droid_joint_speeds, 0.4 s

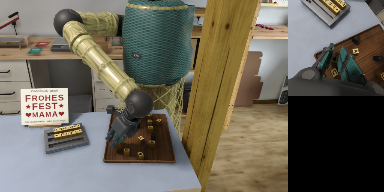R joints 102 -9 64 73 -71 -98 -4, 703 201 903, -9 -49 -87, -98 20 0, 21. Torso joints 630. Base. Camera 1269 607 1460, -79 -40 -47, -48 88 4

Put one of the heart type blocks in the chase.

[0.24, 0.35, 0.02, 0.63, -0.48, 0.19, -0.86, 1.00, 0.000, 0.000, 0.000, 0.000]
